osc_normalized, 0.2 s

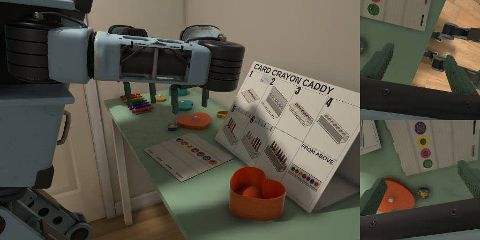R 479 -73 139, -5 0 -100, -100 -7 5, 110. L 353 33 152, -12 -37 -92, -99 -6 15, 78. Base. Camera -2 -818 500, 46 78 -42, 86 -52 -2

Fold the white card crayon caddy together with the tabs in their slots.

[-0.006, 0.011, -0.201, 0.000, 0.000, 0.000, -1.00, 0.016, -0.177, -0.183, -0.201, -0.009, 0.033, 0.17, 0.000, 0.000, 0.000]
